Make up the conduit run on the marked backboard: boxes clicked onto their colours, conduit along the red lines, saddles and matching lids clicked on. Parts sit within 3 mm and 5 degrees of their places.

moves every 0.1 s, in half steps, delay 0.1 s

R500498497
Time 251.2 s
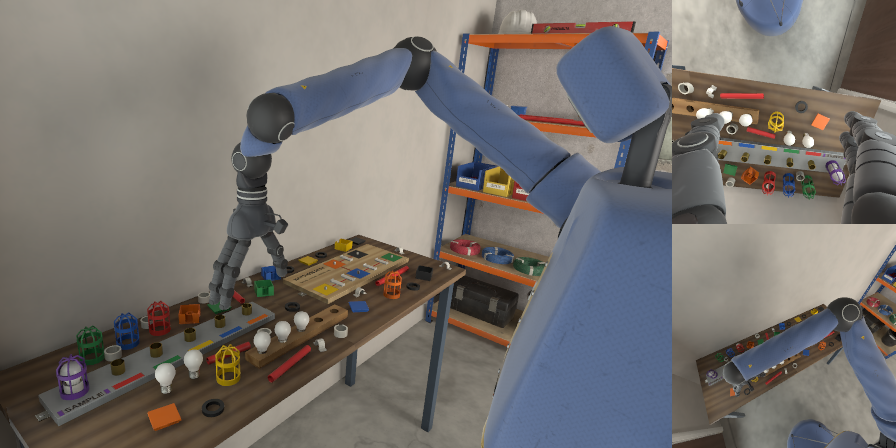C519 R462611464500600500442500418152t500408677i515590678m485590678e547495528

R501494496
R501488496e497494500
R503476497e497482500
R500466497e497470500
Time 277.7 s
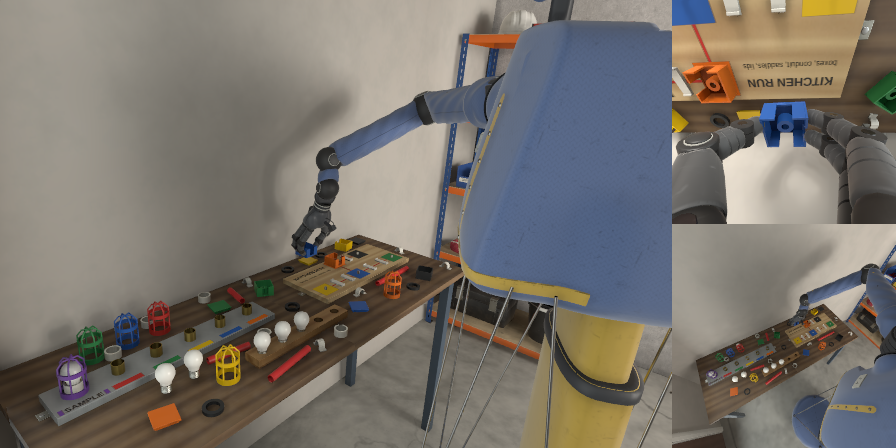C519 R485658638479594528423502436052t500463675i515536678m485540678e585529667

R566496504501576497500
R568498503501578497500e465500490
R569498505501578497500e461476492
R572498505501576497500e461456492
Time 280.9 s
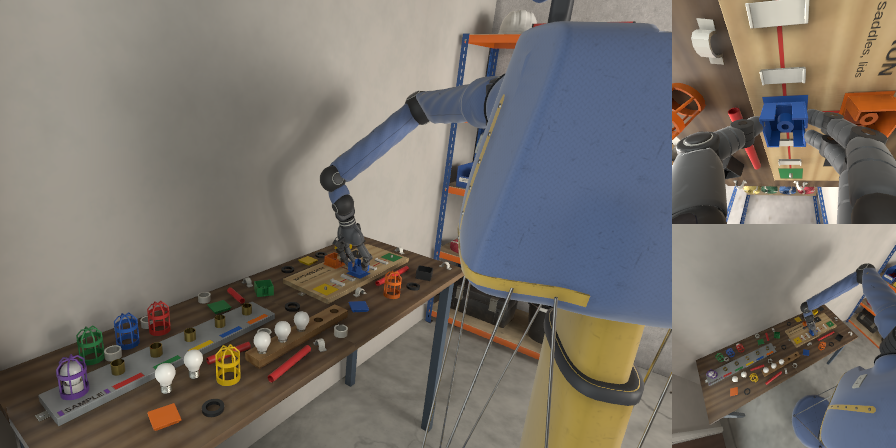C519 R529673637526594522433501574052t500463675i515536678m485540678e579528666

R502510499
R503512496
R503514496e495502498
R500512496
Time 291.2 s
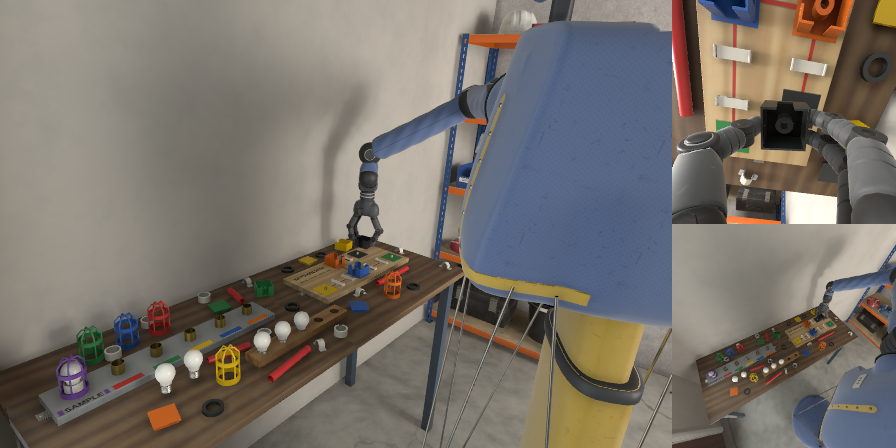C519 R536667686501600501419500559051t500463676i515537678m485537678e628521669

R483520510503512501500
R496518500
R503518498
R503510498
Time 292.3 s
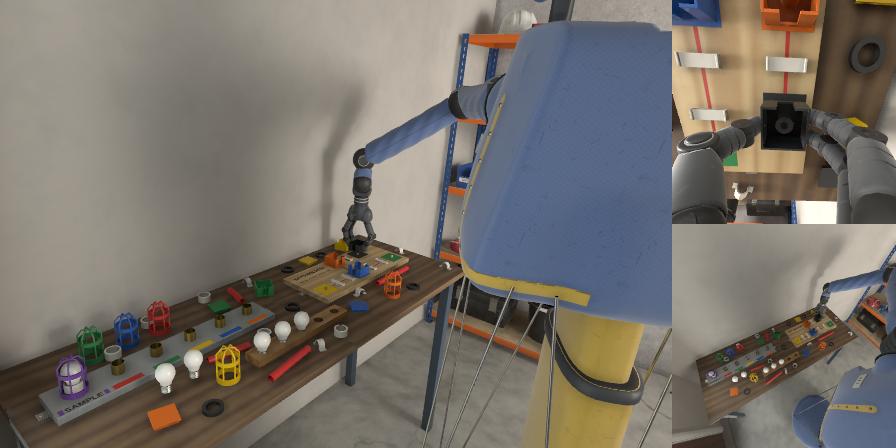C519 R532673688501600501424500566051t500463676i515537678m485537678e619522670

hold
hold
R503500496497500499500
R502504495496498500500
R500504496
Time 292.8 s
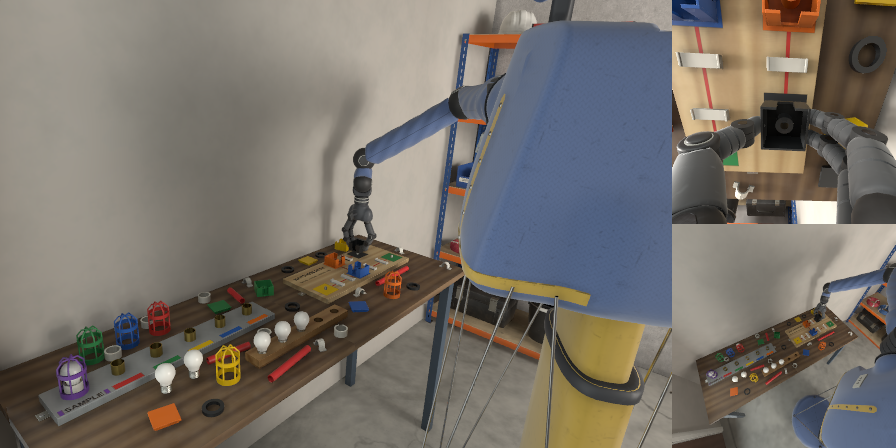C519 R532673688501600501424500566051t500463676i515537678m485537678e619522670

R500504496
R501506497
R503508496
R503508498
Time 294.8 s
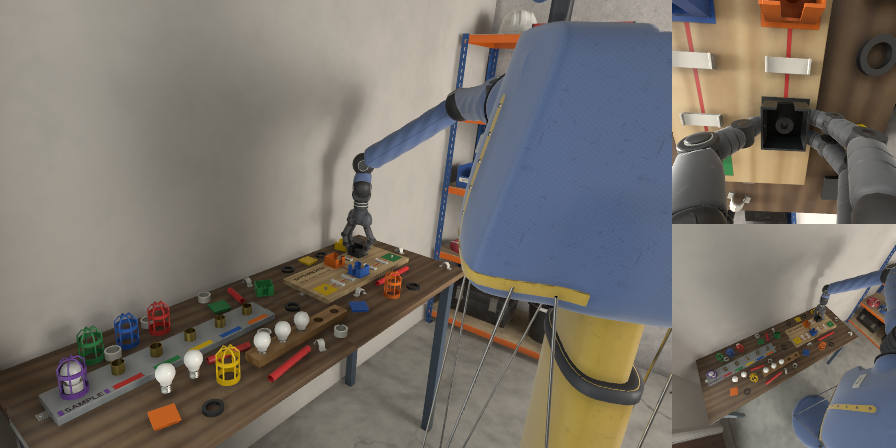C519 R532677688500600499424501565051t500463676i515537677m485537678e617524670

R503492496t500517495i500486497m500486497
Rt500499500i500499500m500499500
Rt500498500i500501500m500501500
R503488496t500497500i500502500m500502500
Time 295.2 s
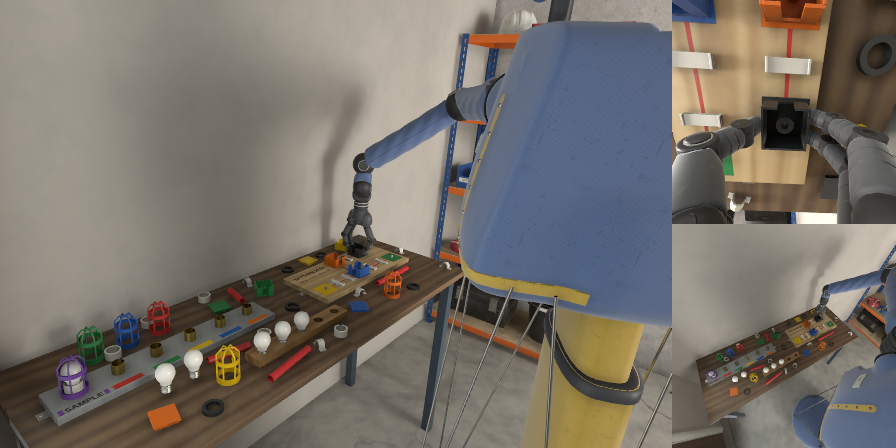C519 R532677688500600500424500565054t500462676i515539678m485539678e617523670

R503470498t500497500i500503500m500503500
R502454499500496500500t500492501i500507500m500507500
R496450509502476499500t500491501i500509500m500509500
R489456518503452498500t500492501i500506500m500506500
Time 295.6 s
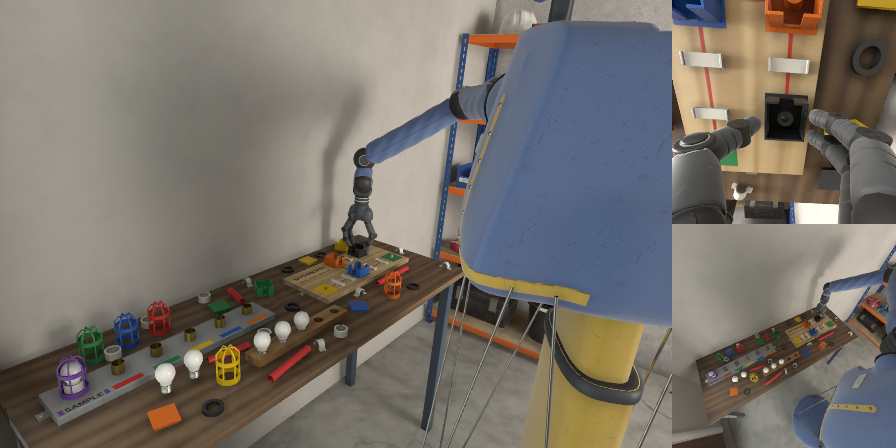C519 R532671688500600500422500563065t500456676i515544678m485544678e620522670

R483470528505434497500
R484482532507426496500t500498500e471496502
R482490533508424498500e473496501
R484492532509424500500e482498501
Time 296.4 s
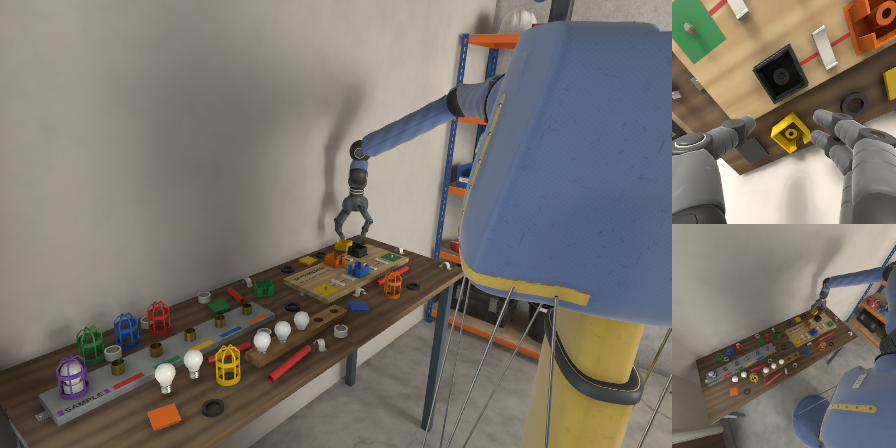C519 R526666702497600509406500465075t500450677i515548678m485548678e617520670

R485500534507424505500
R483502535506426506500
R484510532506436506500
R485516527505452504500
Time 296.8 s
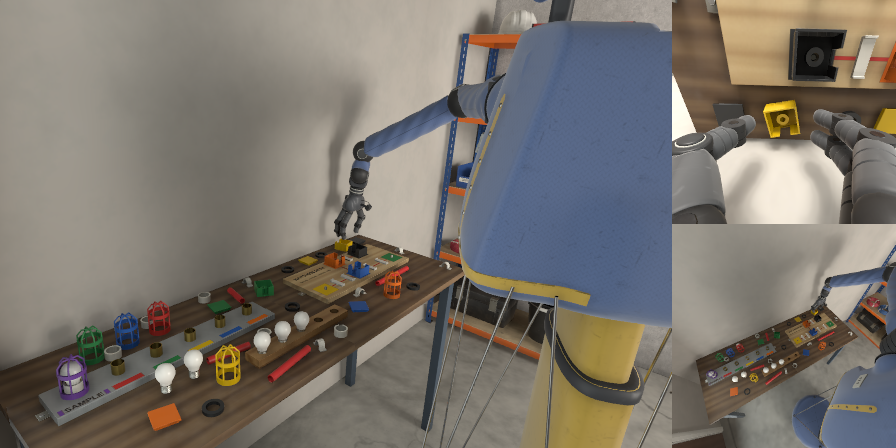C519 R522667709489599509438500422075t500450677i515548678m485548678e619521670

R492520514502474503500
R496516505501490502500
R502508499
R501500497
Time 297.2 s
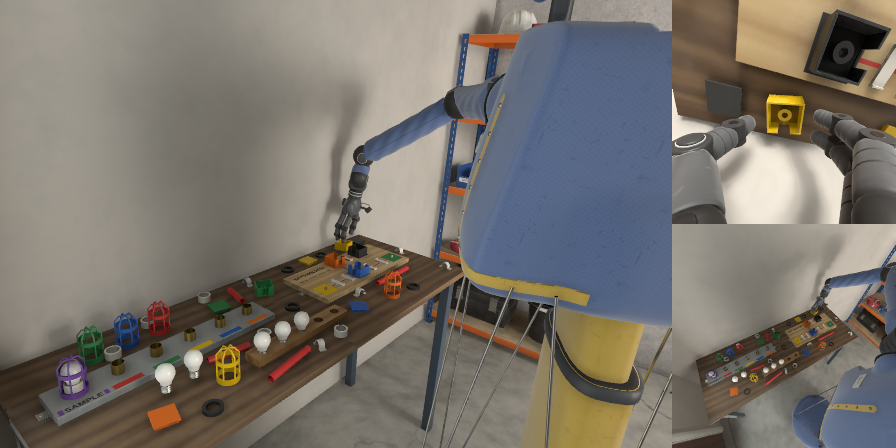C519 R520671712486599508452500412075t500450677i515548678m485548678e616522670

Re482496501
hold
hold
hold
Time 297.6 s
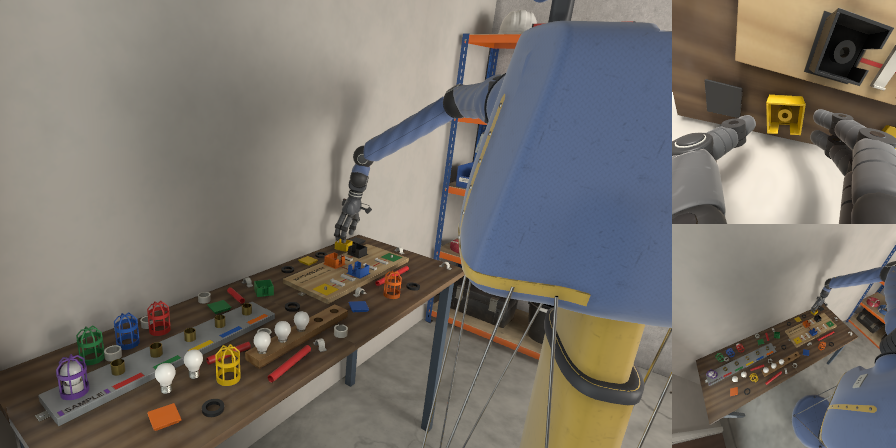C519 R520671712485599508452500412075t500450677i515548678m485548678e615521670

R499506498
R496516497
R495524498501500502500
R496526500
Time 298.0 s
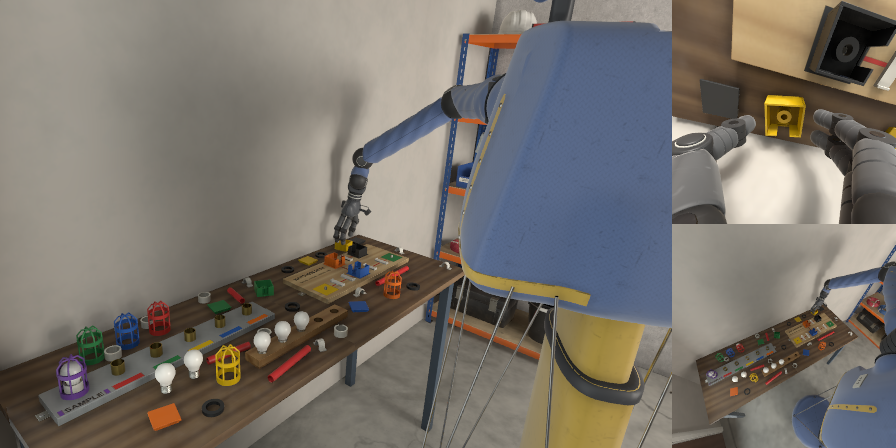C519 R519674712485599508452500412075t500450677i515548678m485548678e613522670

R498526501
R497522499
R499516498
R499508498
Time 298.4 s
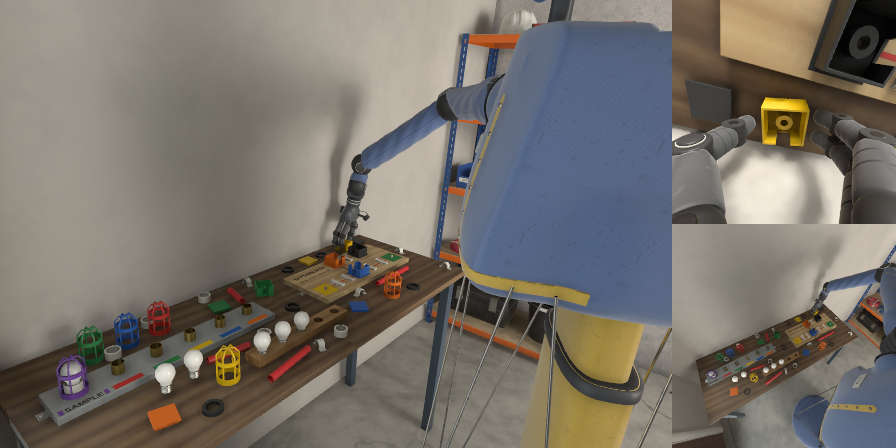C519 R518680713485599508452500412075t500450677i515548678m485548678e609524670

hold
R503498498
hold
hold
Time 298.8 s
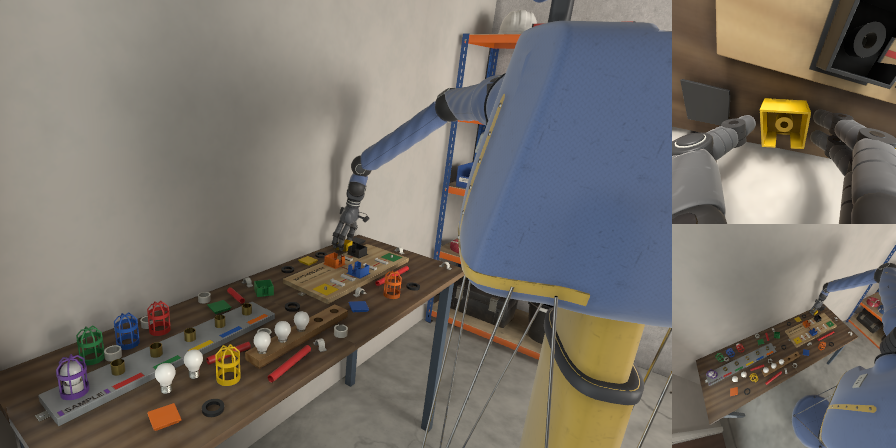C519 R518681713485598508452500412075t500450677i515548678m485548678e608524670

R501496497t500504500i500496500m500496500
Rt500512500i500488500m500488500
Rt500512500i500488500m500488500
Rt500511500i500489500m500488500
Rt500508498i500494499m500494499
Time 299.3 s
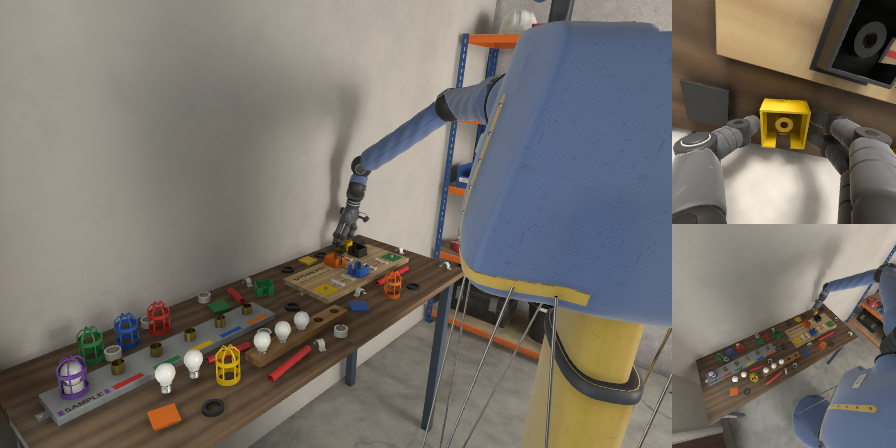C519 R518681713485598508452500412058t500459677i515539678m485540678e608524670

Rt500521494i500485496m500485496
Rt500533488i500476493m500476493
Ri500475493m500475493
Rt500533489i500474493m500474493
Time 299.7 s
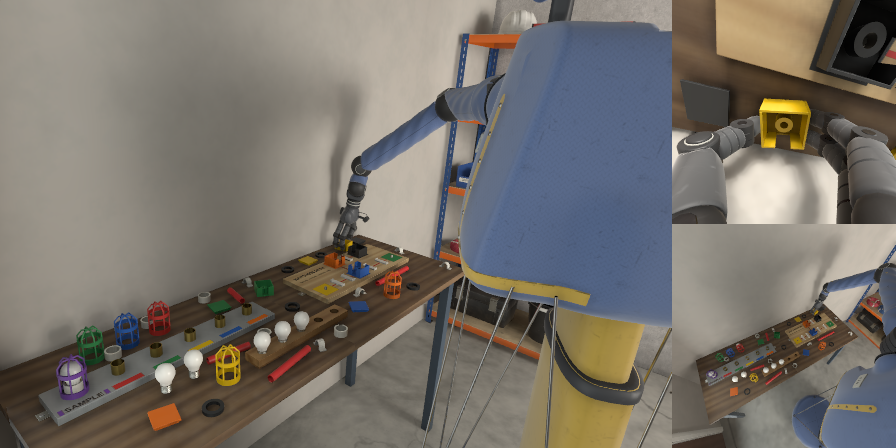C519 R518681713485598508452500412052t500463676i515537678m485537678e608524670

Rt500532489
Rt500531489
R503492496t500530490i500475493m500475493
R506472494500502500500
R508450489500506500500
R508430473500516500500
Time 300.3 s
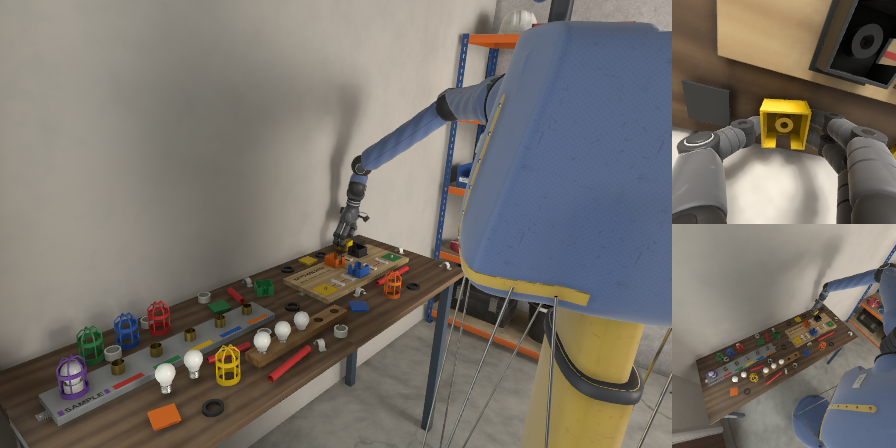C519 R518680713485598508452500412051t500463676i515537678m485537678e609524670

R505420451500524500500
R499426425500534500500
R492440401498542501500
R483460381498550501500
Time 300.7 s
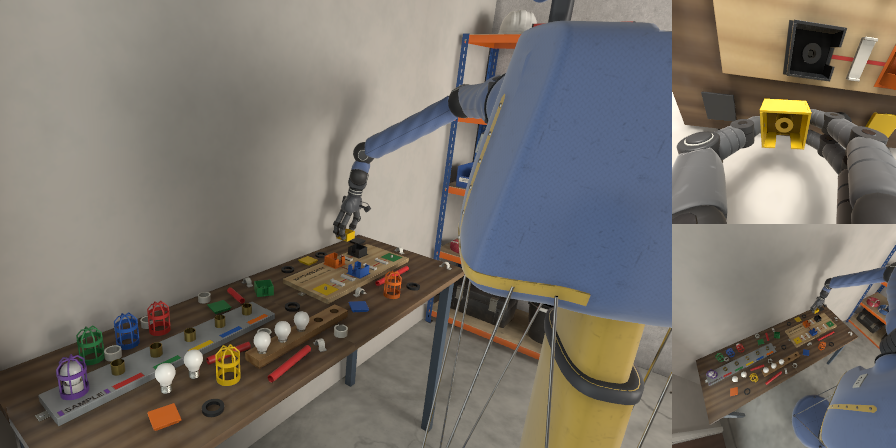C519 R519665704486598511438500422051t500463676i515537678m485537678e620520670

R479474369499558498500e467498502
R476486364499562498500e442496503
R475492370498564501500e432496501
R478498375498562501500
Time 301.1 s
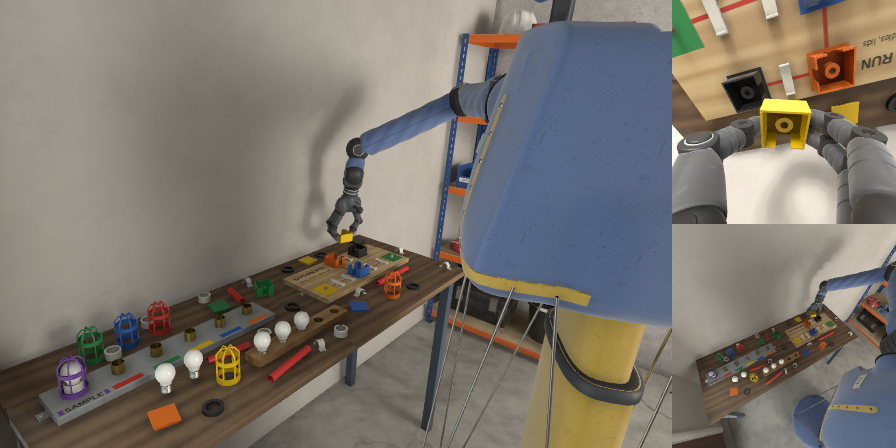C519 R515659679491598516412500452051t500463676i515537678m485537678e617519670

R479498377499562498500
R480498376499562498500
R478496375498562501500
R478498372498564501500e394508484
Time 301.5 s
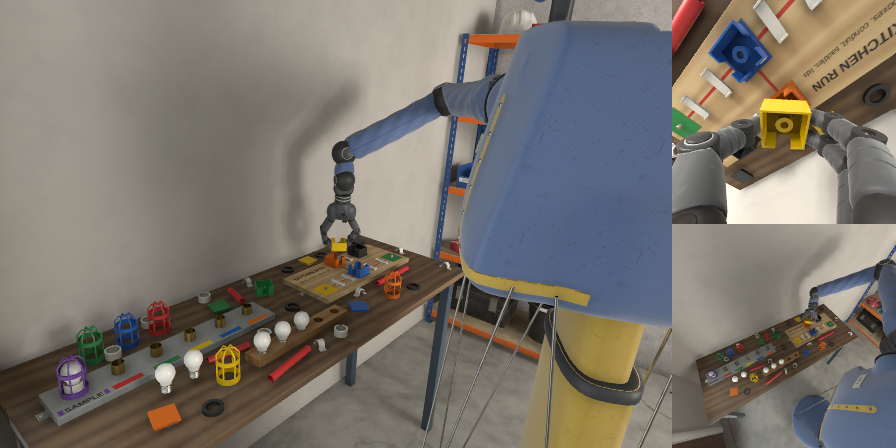C519 R510659653498598518400499495051t500463676i515537678m485537678e600520670

R474498368500564500500
R474502363500560500500
R476510364500556500500e388524469
R479516377498548501500e397526464
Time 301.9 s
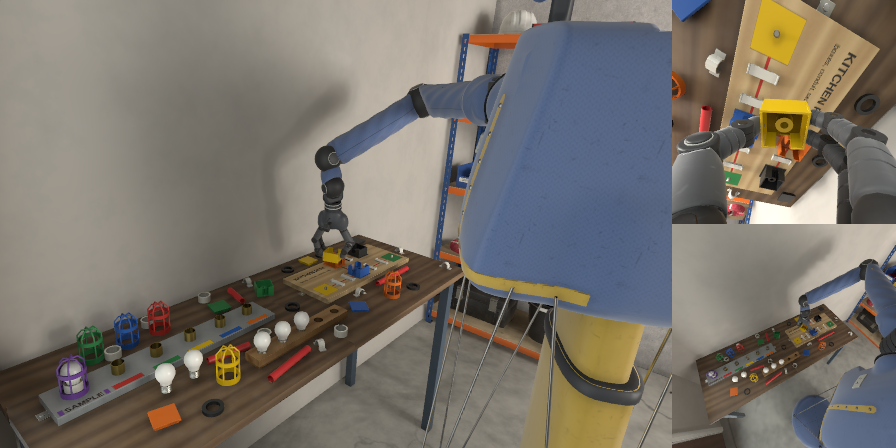C519 R505660626506598517408498539051t500463676i515537678m485537678e577523666

R482526398497536499500e414530466
R487534425497526499500
R494536460500514500500e472542483
R497532483500508500500e499546494
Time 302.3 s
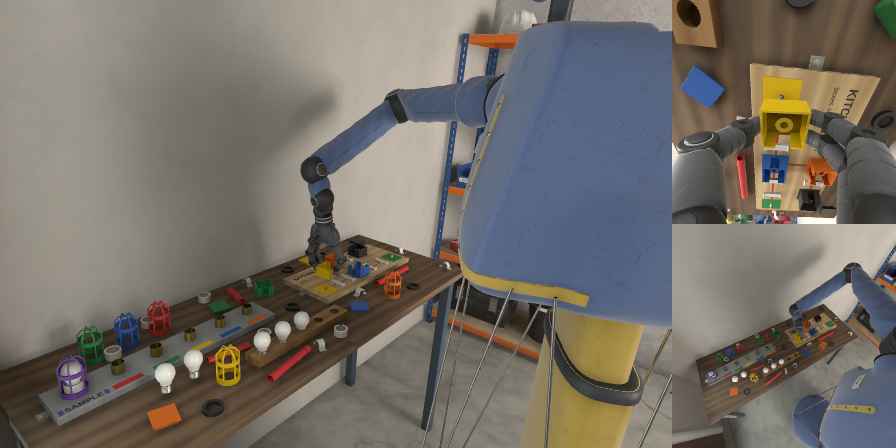C519 R501666605511598515422499563051t500463676i515537678m485537678e558529659

R503528496e506532499
R503518498
hold
hold
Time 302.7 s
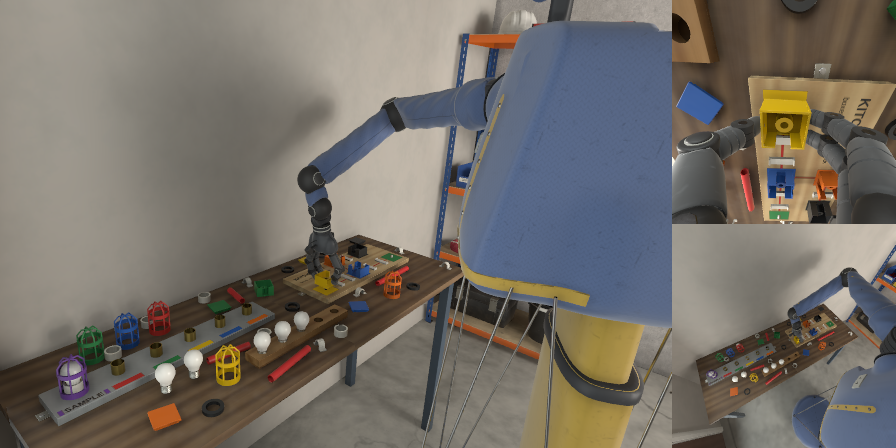C519 R501672603512598514425499566051t500463676i515537678m485537678e557535657

hold
hold
R501502497499498503500
R501506497497496504500
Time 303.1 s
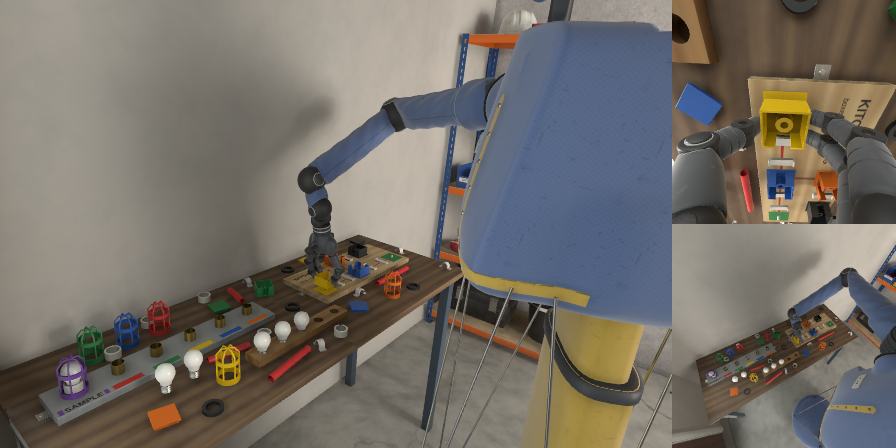C519 R501672603511598514425499566051t500463676i515537678m485537678e557535657

R501508497
R502506499
R501506497
R501508497
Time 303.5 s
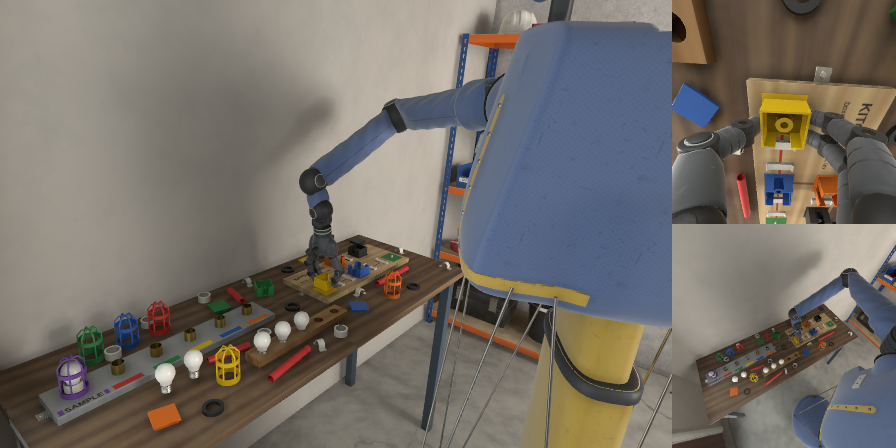C519 R500674603510599513423499564051t500463676i515537678m485537678e558536658

R503510496
R502512499
R501512497
R501512497
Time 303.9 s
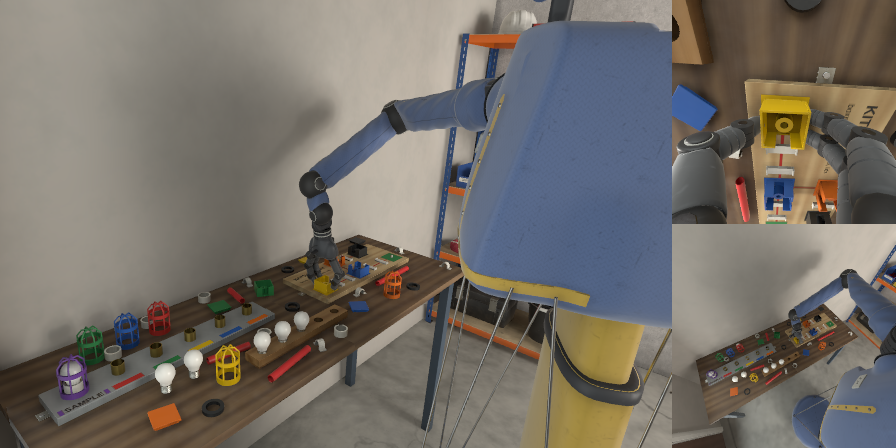C519 R501677603510599513423499564051t500463676i515537678m485537678e558537657

R501516497
R501522497
R501524497
R501528497t500532490
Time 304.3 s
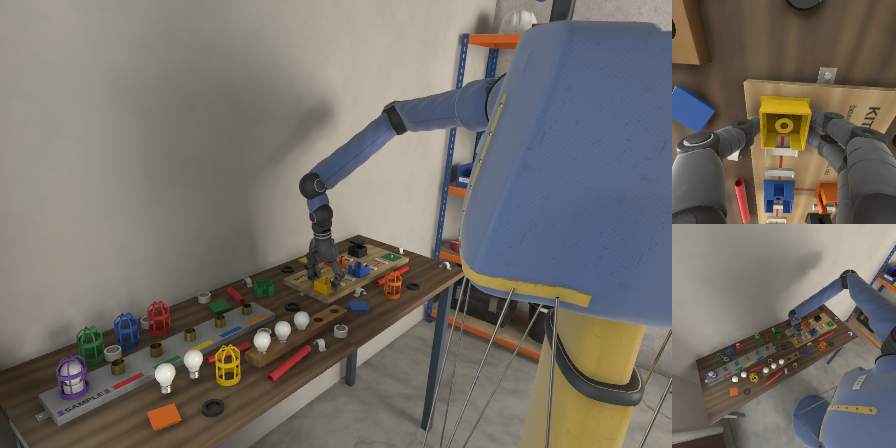C519 R501677603510599513423499564051t500463676i515537677m485537677e557538657

Rt500533489i500474493m500474493
Rt500534488i500473493m500473493
R501518497
R501508497t500535488
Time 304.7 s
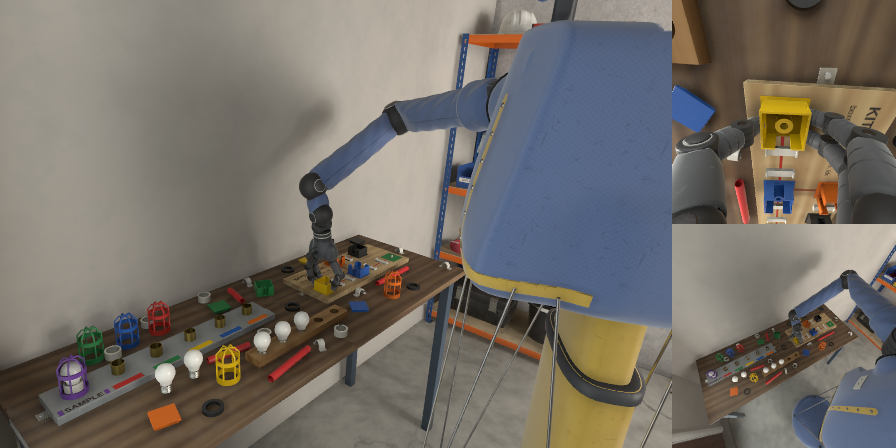C519 R501678603510599513423499564051t500463675i515536677m485537677e557538657

R501500497
R501494497
R501492497
hold
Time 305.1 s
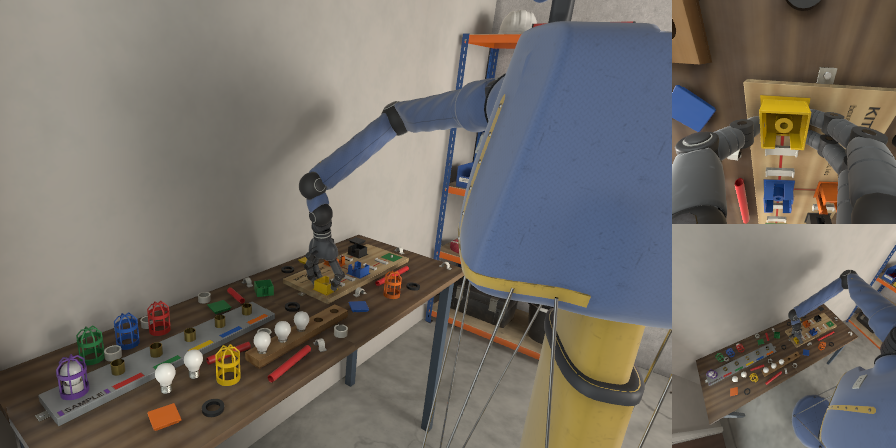C519 R501677603510599513423499564051t500463675i515536677m485537677e558538657

hold
R501496497t500518495i500486497m500486497
Rt500499500i500499500m500499500
Rt500498500i500501500m500501500
R501492497t500498500i500503500m500503500
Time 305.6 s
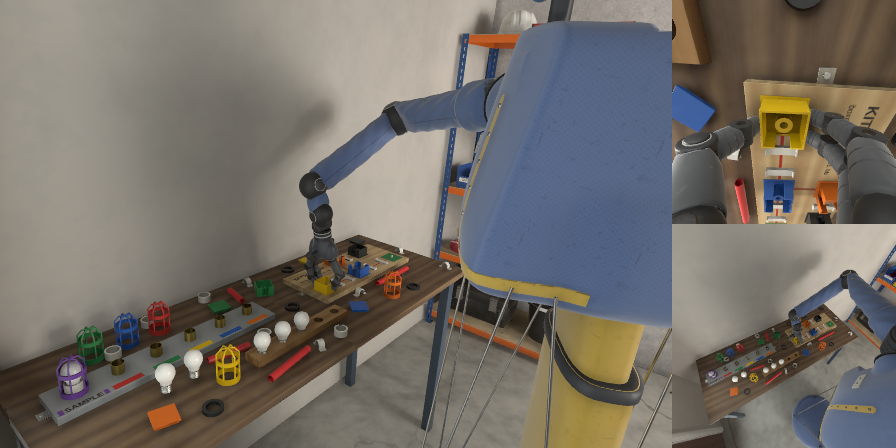C519 R500677603510599513423499564054t500461676i515537678m485537678e558538657

R501474497t500498500i500504500m500504500e502484503
R498454497t500493500i500508500m500508500
R486444496500492500500t500489501i500509500m500509500
R470450496498482501500t500491501
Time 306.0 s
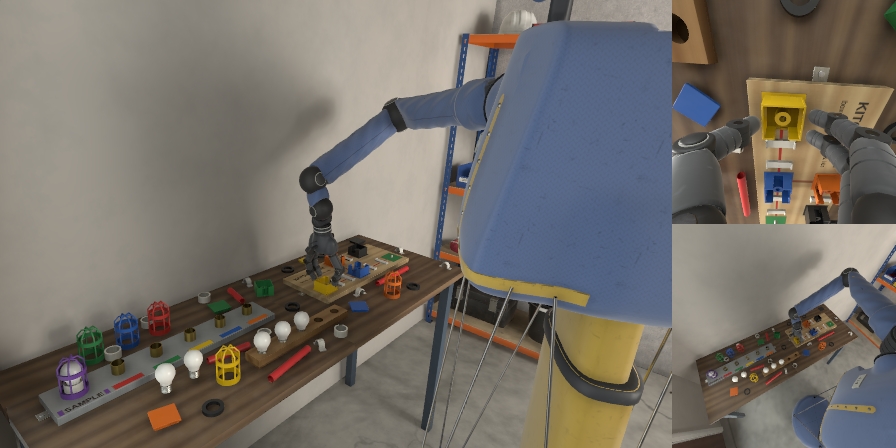C519 R500671603509599513423499564065t500456676i515543678m485543678e558535658

R436460492495464503500t500496500
R408472492492450502500e464484486
R388482492490438503500t500501500e454488480
R381490493490430503500e454488480
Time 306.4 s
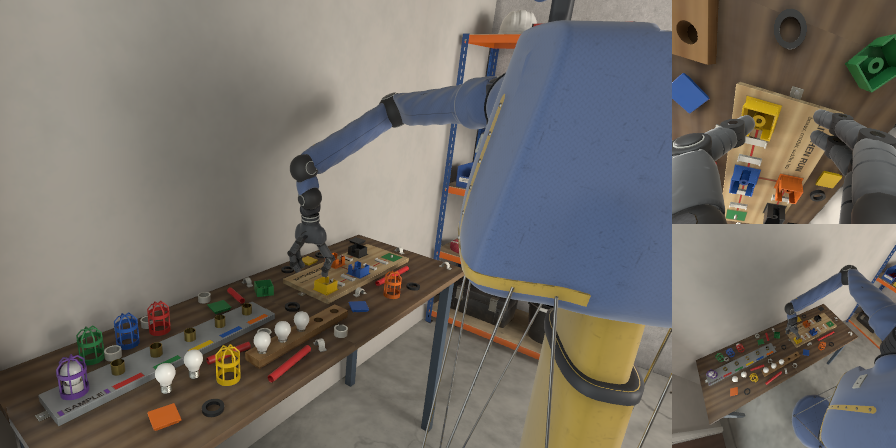C519 R485664602504599511408500539076t500450676i515548678m485548678e555531657

R381496493488426502500e452494476
R383498492488428502500e444496470
R392508492489436501500
R405514494491448500500
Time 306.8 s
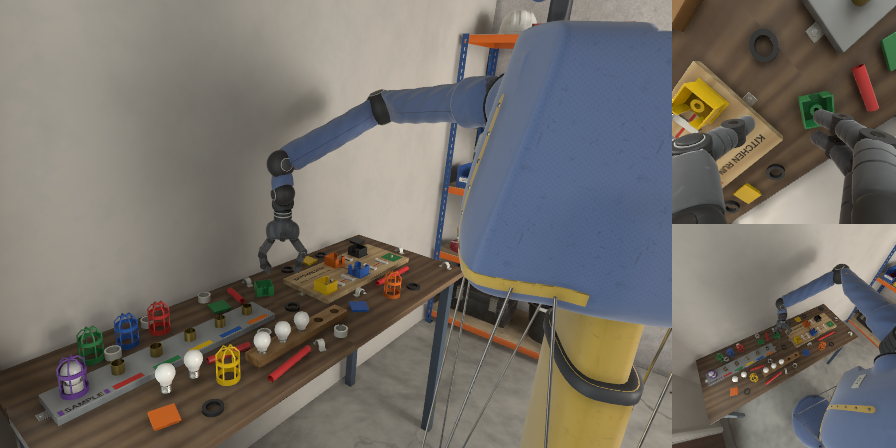C519 R460664601500600503401500489076t500450676i515548678m485548678e543529652

R433522494496466500500
R461526497498482501500
R487526498
R500520500501498502500
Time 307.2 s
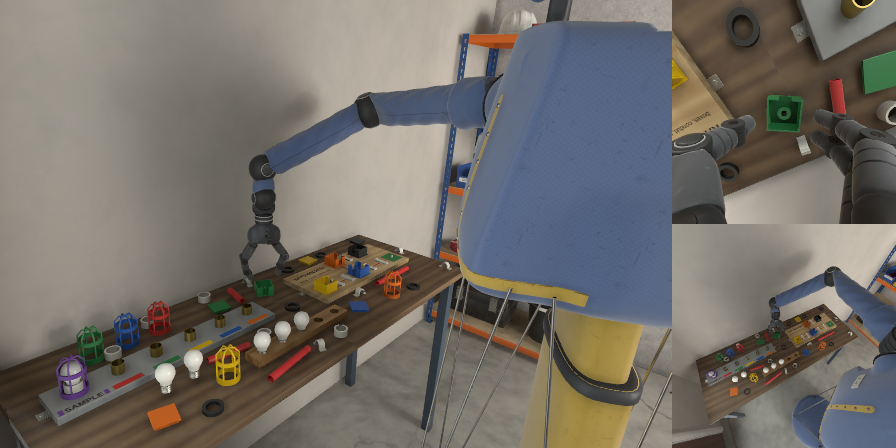C519 R446669601500600499406500467075t500450676i515548678m485548678e532531645

R503510498
hold
hold
hold
R503508496
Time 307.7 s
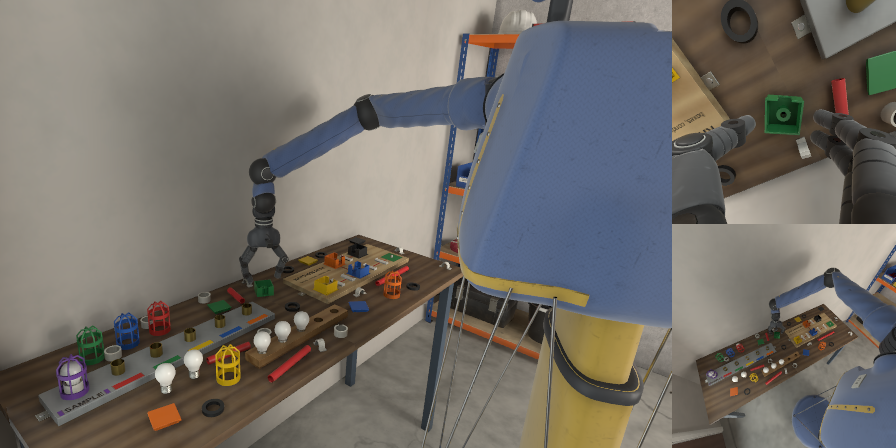C519 R447672601500600499406500467075t500450676i515548678m485548678e532533644

R503518496500502500500
R504526495e493514492
R503528498
R502526499
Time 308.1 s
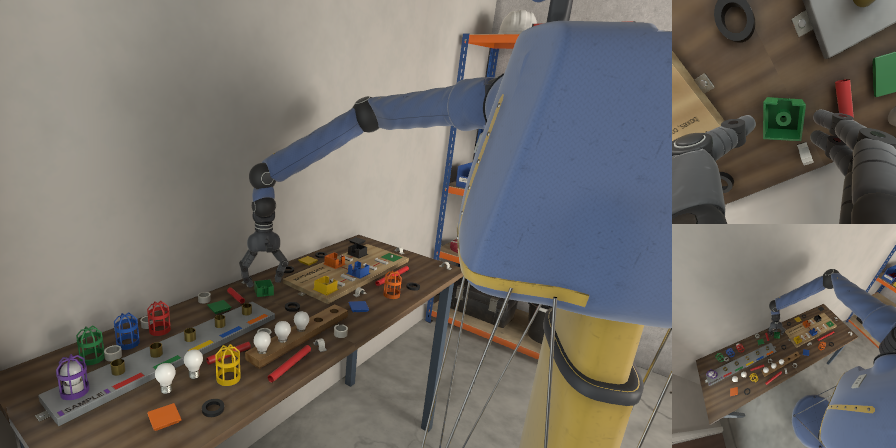C519 R447676600500600499405500468075t500450676i515548678m485548678e531535643

R502522499
R501516497
R503510496
R503504496
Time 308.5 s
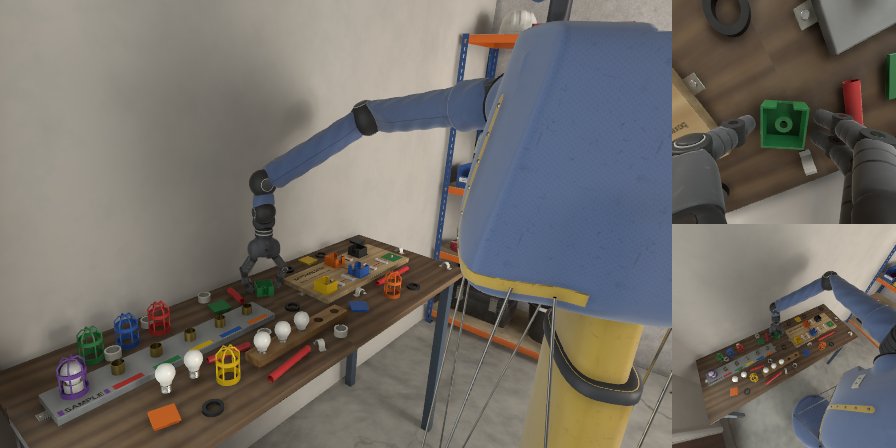C519 R447681600500600499405500468076t500450676i515548678m485548678e530538642

hold
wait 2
Rt500508500i500492500m500492500
Rt500512500i500488500m500488500
Rt500512500i500488500m500488500
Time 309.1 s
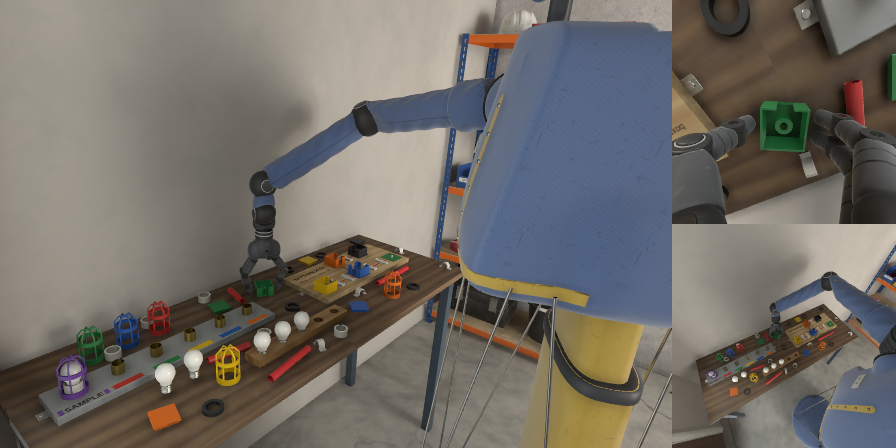C519 R447682600500600499405500468073t500452676i515547678m485547678e530538642

Rt500503500i500498500m500498500
Rt500514497i500490498m500490498
Rt500527492i500480495m500480495
Rt500534488i500473493m500473493
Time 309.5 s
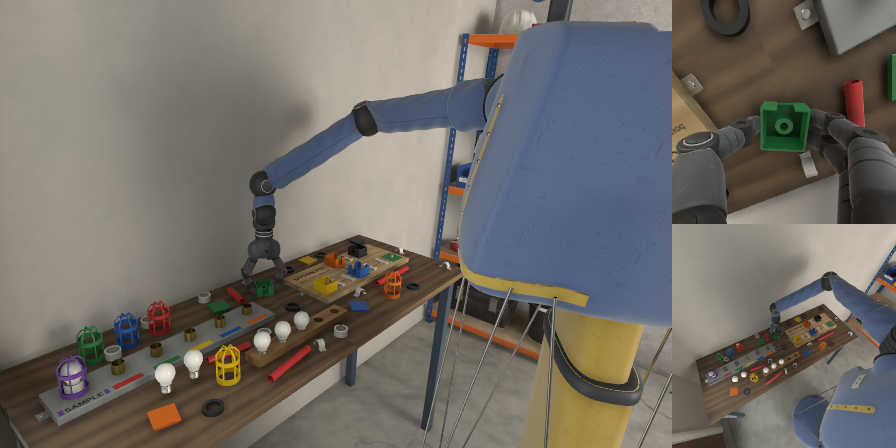C519 R447682600500600499405500468053t500462676i515538678m485538678e530538642

Ri500473493
Rt500534488i500472492m500472492
Rt500533488
Rm500473493
hold
Rt500532489i500473493
R502484499501502502500
R502464499
R509442504500504500500
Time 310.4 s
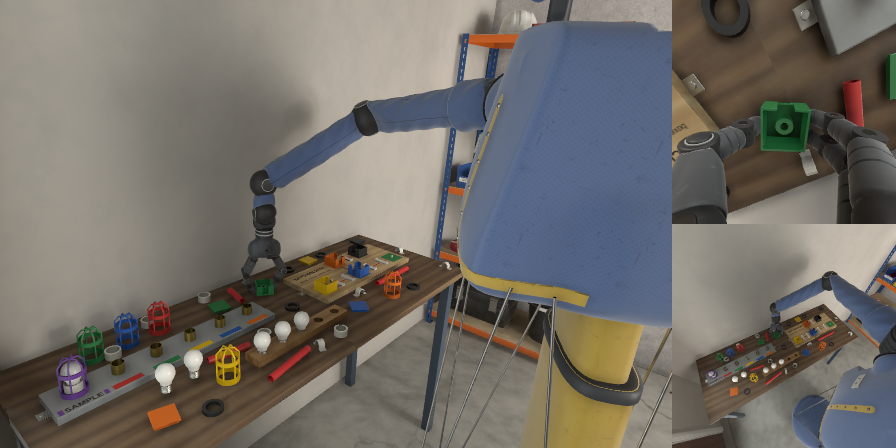C519 R447680600499600500405499468051t500463676i515537678m485537678e531538642

R523426512500508500500t500531489i500474493m500474493e525462525
R542424527500512500500e543458536
R565434542500514500500
R584450556499518498500m500475493
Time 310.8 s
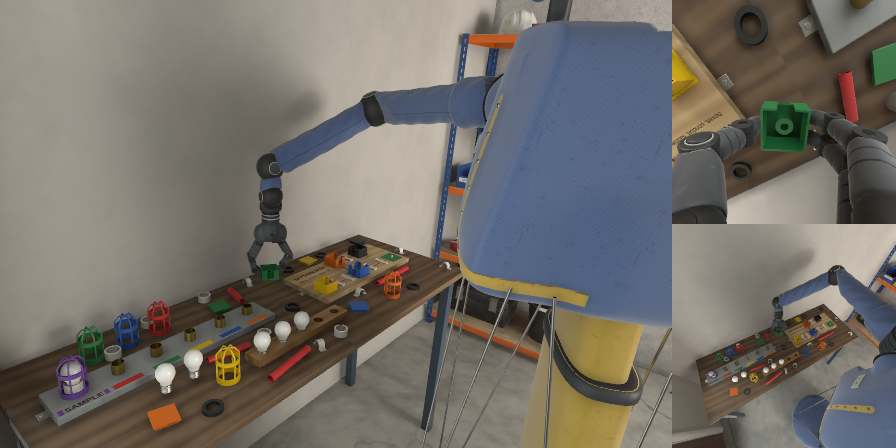C519 R453666605499600500403499474051t500463676i515537678m485537678e538530648

R599466566499522498500i500475493
R606480571500524500500
R610490573500526500500e614488548
R610494573500528500500
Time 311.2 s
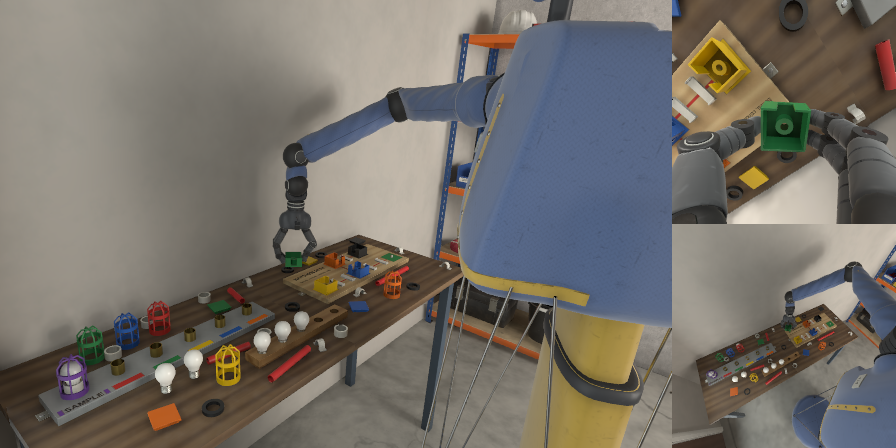C519 R474660619498600500401498490051t500463676i515537678m485537678e560526660

R609494572501528497500
R610496573501530497500
R610498573500530500500e618494523
R611498575500530500500e621486519
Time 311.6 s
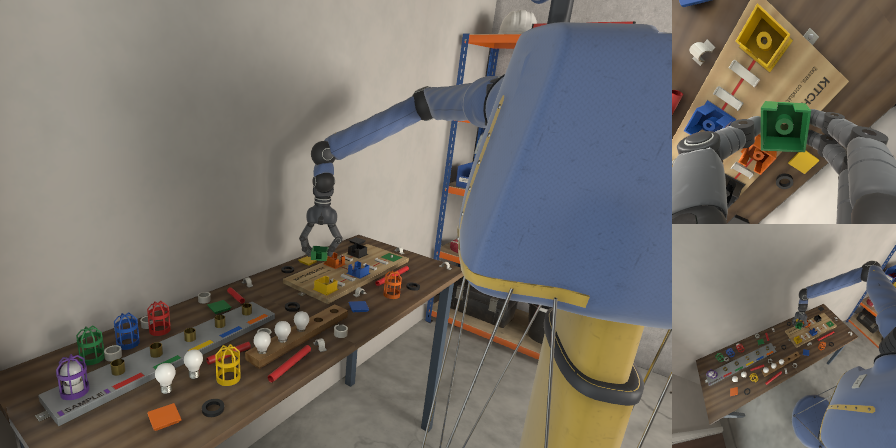C519 R497660634499600500401499511051t500463676i515537678m485537678e585524667

R610496573500530500500
R610496573500532500500
R610496573502530499500
R611496575502528499500
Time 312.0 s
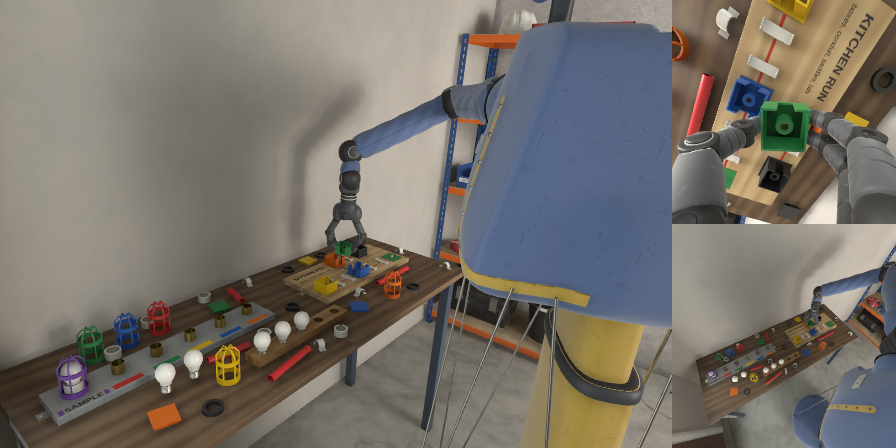C519 R520660650498600500406498533051t500463676i515537678m485537678e611522670

R610496573500528500500
R610498573500528500500
R610498573502526499500
R610504573502524499500
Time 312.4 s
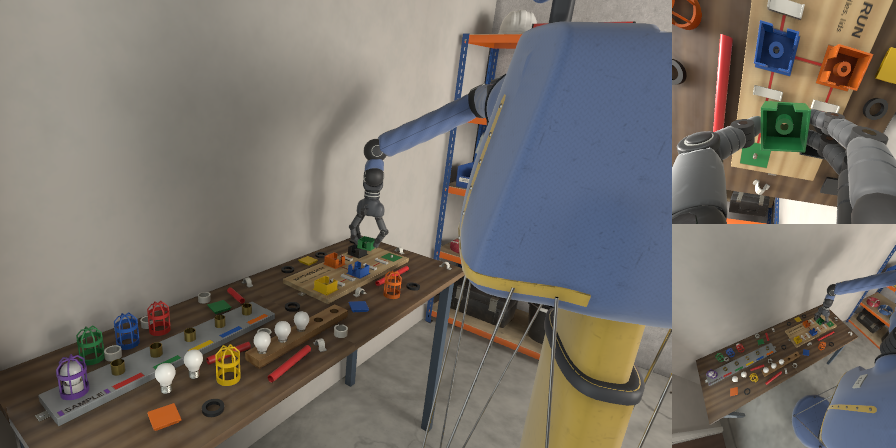C519 R542660666499600501414498551051t500463676i515537678m485537678e635520668

R605510569500520500500
R594520562500516500500
R575528547503512501500
R549534530503508501500
